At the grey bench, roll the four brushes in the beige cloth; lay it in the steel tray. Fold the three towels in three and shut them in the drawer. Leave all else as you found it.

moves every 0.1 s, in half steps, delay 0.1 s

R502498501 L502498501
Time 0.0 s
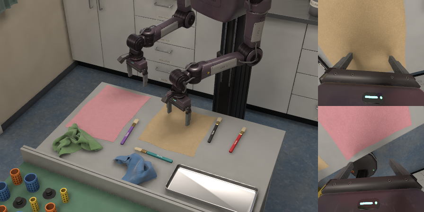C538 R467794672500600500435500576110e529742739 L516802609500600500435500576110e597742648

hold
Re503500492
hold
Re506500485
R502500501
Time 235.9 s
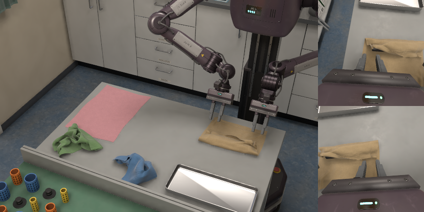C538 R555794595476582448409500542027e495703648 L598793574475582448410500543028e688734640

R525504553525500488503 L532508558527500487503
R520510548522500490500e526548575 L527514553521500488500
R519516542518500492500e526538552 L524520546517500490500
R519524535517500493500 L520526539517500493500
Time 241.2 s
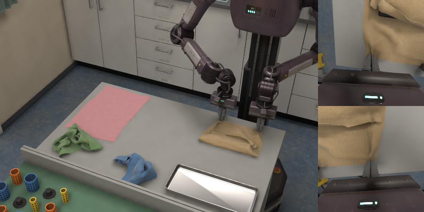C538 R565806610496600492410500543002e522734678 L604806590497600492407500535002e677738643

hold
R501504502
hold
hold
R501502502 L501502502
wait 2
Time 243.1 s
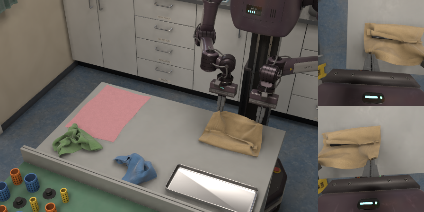C538 R560784598490597478409500542002e550741686 L599784579489597478409499541002e685737623

R481478458495500503500e501502477 L480480461495502503500
R480484461e508504473 L481486462
R481488462e509504470 L483490466
R485490465e508500468 L486490467
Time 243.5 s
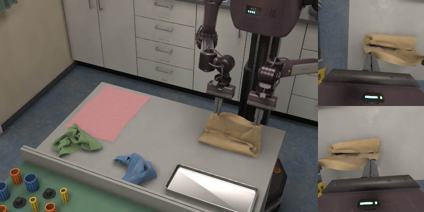C538 R556780590489596475409500542002e552742681 L595781571488596476409499542002e679738620

R486490471 L487490473
R490490478 L490490478
R492490482502500499500 L493492483
R492492486 L493492488502500499500
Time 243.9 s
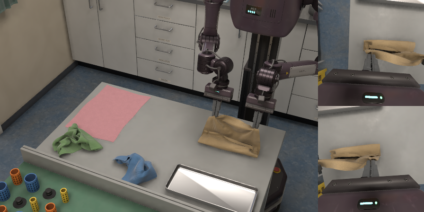C538 R552778582489596475409500542002e554742675 L592778564488596476409499542002e674740619

R497492490 L495492491
R497494495 L497492495
R497496499
L500498500
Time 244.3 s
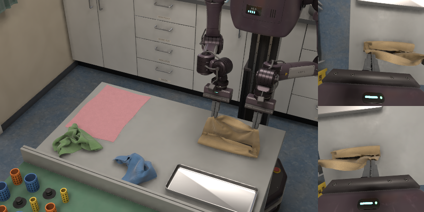C538 R551776580489597476409500542002e558742672 L591777562488596477409499542002e671740617

R501498502
hold
hold
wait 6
Le500502512
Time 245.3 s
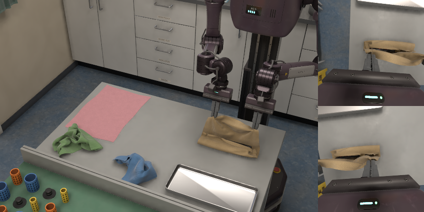C538 R551776580489596476409500542002e558742672 L591777562488596476409499542002e671740617

Le502502520
Le500502521
Le497502520
L499498503
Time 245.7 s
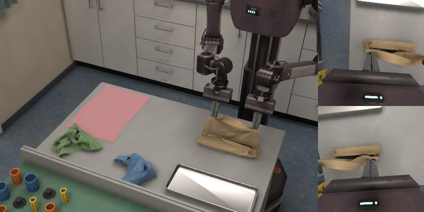C538 R551776580489596476409500542002e558742672 L591777562488596476409499542002e672740620

Le494502515
hold
Re497500504
Re491500509
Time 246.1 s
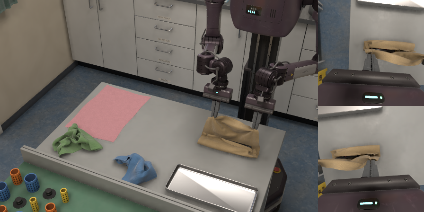C538 R551776580489596476409500542002e558742672 L591777562488596476409499542002e672740623

R498500497502502499500e494500501 L498500497502502499500
R490502483507502496500e506498478 L491504484507502496500
R484506472509500495500e515496457 L488506475510500494500
R483510470510500497500 L485508469510500494500
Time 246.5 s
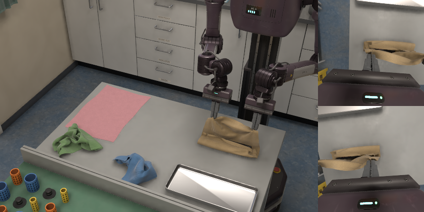C538 R550777578490597479409500543002e558742671 L590778560489597479409499543002e668741623

R484512472511502496500 L486512471510500494500
R487512473510502494500 L488512475510500494500
R491514475510500494500 L489514476510500494500
R490518478511498496500 L489518476510500494500
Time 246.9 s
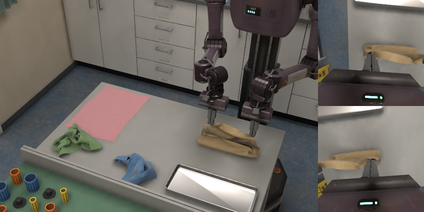C538 R547779571494599487410500543002e560740660 L587780554494599487409500542002e657741619

R489522476513500495500 L487522477512500493500
R487524477512500493500 L487524477512500493500
R488524479510500494500 L490524478511500496500
R489524481510500494500 L491524480511500496500
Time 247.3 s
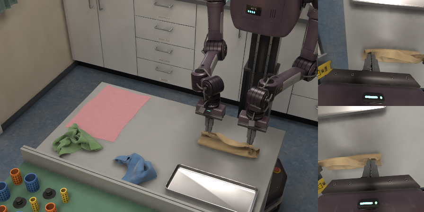C538 R544784566499600497410500543002e558738651 L584785548499600497409501542002e648740614

R493526483513500495500 L490526483510500494500
R494528485513500495500 L492528486510500494500
R492528486510500494500 L495530487513500495500
R494530490510500494500 L496532489513500495500
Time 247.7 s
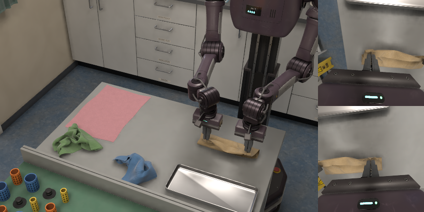C538 R542791561503600507409500543002e554734642 L582791544503600506409500542002e640737609

R496532493510500494500 L496532493510500494500
R499532498510500494500 L499530498510500494500
R502532503509500495500 L502528503510500497500
R502532508508500498500 L504528507508500498500
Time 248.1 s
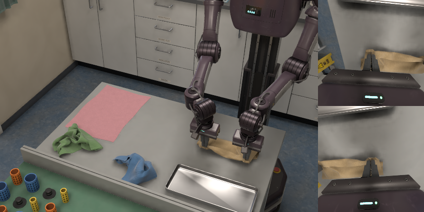C538 R541798559508599515410500543002e549730635 L581799542508599515409500542002e634734603

R503526510 L505524509
R504512507
hold
hold
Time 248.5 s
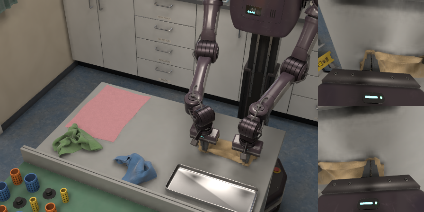C538 R542804560509598519409500543002e547729634 L581804543509598519409500542002e633733602

hold
hold
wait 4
R500498504502500499510 L504500503500500500510
R497498504501500497511 L504500500500500500511
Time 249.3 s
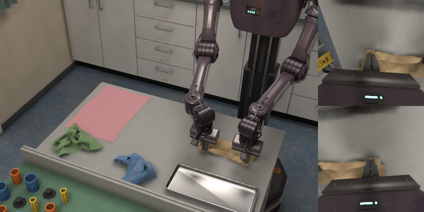C538 R542804560509598519410500543002e547729634 L581804543509598519409500542002e633733602

L504498500
R497498504498500501516 L504498500499500498516
R497498504 L504500500
R497498504 L504498500
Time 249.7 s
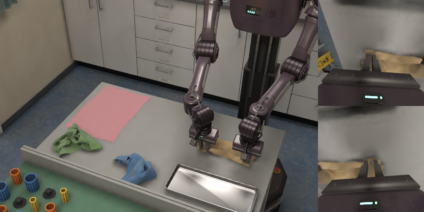C538 R541804560510598519410501543017e547729634 L582804542509598519409500542006e633733602

hold
hold
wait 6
L502498503
hold
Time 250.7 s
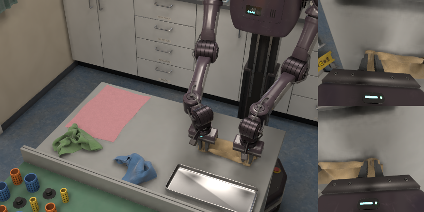C538 R540804560509598519410500543018e546729634 L582804542509598519409501542018e633733602

hold
hold
R498498497498498501500 L499498494498500501500
R494498490495498503500 L494498485495500503500
R492498486493500504500 L490498483494500506500
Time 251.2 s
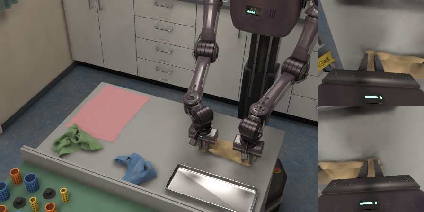C538 R540804560509598518409500542018e546729634 L582804542509598518409501542018e633733601

R492498486493500504500 L492498486494500506500
R494498485492500502500 L494496485493500504500
R494496485490500503505 L496494484490500503505
R491490484490500506500 L495490482489500504500
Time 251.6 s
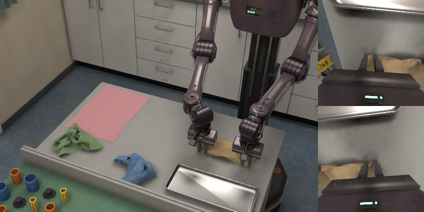C538 R538804556506599513409500542018e544728633 L580804537506599514409500542018e632732600

R490484487490500506511 L496484484490500506511
R492478493489500504500 L500478488490500506500
R495472498490500503507 L503474494490500506511
R493464504491500505500 L507464496491500505500
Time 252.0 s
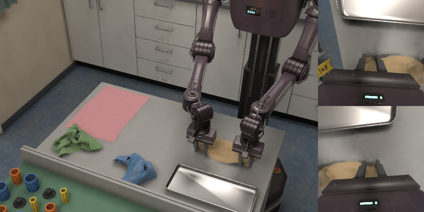C538 R536801553503600505409500542029e543730636 L579801534502600506409500542029e634733601

R490460506493500504500 L509460495492500502500
R492474507497500502500 L508474498
R498490501 L503492501
hold
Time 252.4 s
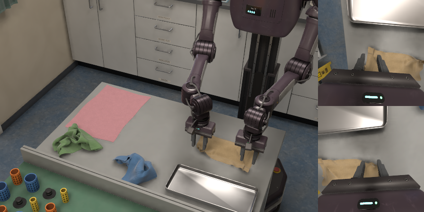C538 R534794554500600500409500542036e545732639 L581794532500600500409500542036e638735603

hold
R502498503
R501496506 L500496504500504500506
R493492516498500501500 L497494511500516500500
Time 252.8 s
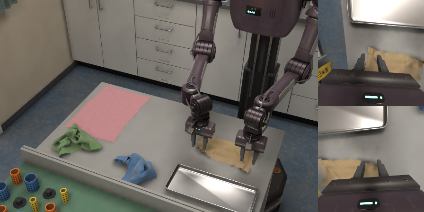C538 R534794553500600501409500542036e545732639 L580794532500600500409500542036e637735603

R485488527 L492494518500528500511
R481488531498500501500 L488492523500536500500
R483488530 L485492522499538503509
R482488533498500501500 L487492521499536503500
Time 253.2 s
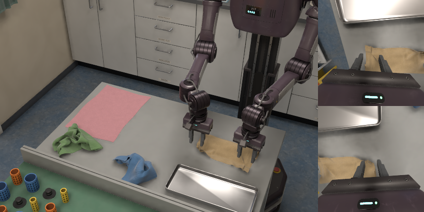C538 R532792558500600499409500542036e546734643 L579793535500600500419500558047e638735604

R484488532498500501500 L489494522500536500505
R484488532498500501500 L490494524500536500500
R484490532498500501500 L489496525500536500505
R483492535498500501500 L489496525500536500500
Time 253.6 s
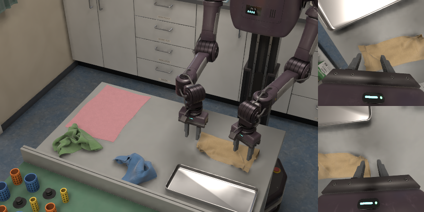C538 R527790564499600498409500542036e549737648 L576792540500600500438500578058e638736606

R482492538498500501500 L489498525500536500503
R482492538497500502500 L488498527500536500500
R480492538 L489498529500536500504
R479492541498500501500 L490500531500536500500
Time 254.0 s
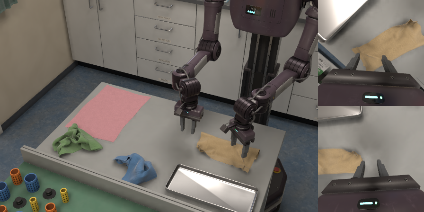C538 R523789572498600496409500542036e552739654 L573792545500600500462500592066e638737608

R479492541498500501500 L490500531500536500504
R481494540497500504500 L489498529500536500500
R481494540 L489498529500536500504
R481494540498500501500 L490500531501536502500
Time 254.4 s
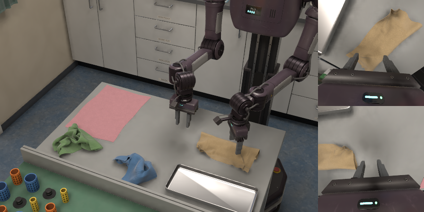C538 R518787581497600494409500542036e556740659 L570792552500600500489500599074e638737610

R483494539496500500500 L490500531501536502504
R484494537e516500507 L491500528498536501500
R488494532498500501500e512500505 L494500526498532501500
R493496520e505502513 L498500517500520500500
